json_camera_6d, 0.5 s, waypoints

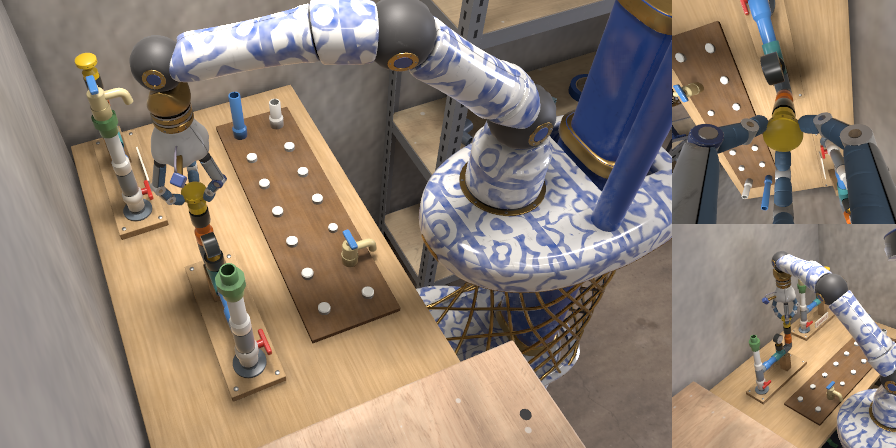R -234 -56 1093, 2 64 77, -93 -27 25, 35, tips 0 -27 146, 23 12 145, -21 11 145. Base. Camera 1091, 0 -63 -78
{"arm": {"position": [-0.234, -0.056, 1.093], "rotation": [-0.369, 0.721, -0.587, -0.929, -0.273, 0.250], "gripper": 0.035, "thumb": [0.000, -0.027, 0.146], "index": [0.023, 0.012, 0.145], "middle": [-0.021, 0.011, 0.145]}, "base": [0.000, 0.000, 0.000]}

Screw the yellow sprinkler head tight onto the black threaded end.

{"arm": {"position": [-0.233, -0.054, 1.095], "rotation": [-0.998, 0.047, -0.032, -0.057, -0.766, 0.641], "gripper": 0.020, "thumb": [0.000, -0.014, 0.141], "index": [0.009, 0.002, 0.139], "middle": [-0.010, 0.002, 0.140]}, "base": [0.000, 0.000, 0.000]}
